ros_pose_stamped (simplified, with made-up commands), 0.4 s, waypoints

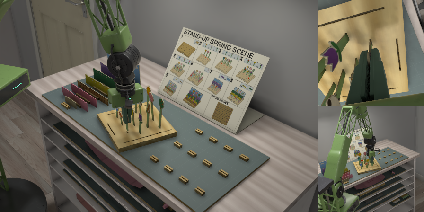R 709 49 69, 0 0 -100, -71 -71 0, 2. Base. Camera 1149 -917 806, -27 80 -53, 95 32 1
pose: {position: {x: 0.7094, y: 0.0493, z: 0.0687}, orientation: {x: -0.924, y: 0.383, z: 0.000, w: 0.002}}
gripper: {position: 0.0021}
base: {forward: 0.0000, left: 0.0000, turn_left: 0.000}

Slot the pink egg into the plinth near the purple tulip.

pose: {position: {x: 0.7097, y: 0.0494, z: 0.0591}, orientation: {x: -0.924, y: 0.383, z: 0.000, w: 0.002}}
gripper: {position: 0.0000}
base: {forward: 0.0000, left: 0.0001, turn_left: 0.000}
